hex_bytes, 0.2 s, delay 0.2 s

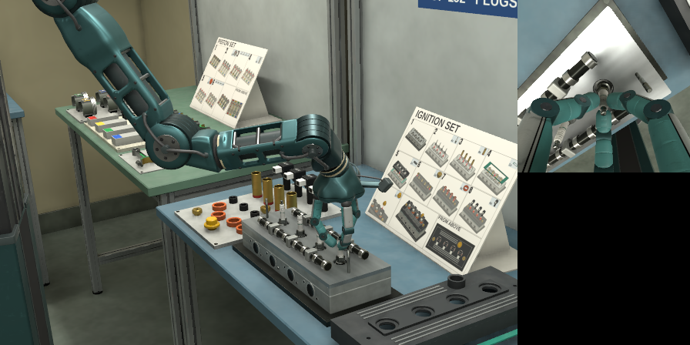R 124 603 1312, 0 100 -1, -70 -1 -72, 10, tips 0 -14 151, 11 6 152, -12 7 152. Base. Camera 715, -2 33 95, 100 6 0

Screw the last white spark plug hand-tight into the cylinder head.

7FD7F77FE8117F72ACF098008118007F37F57F1800800800800800800
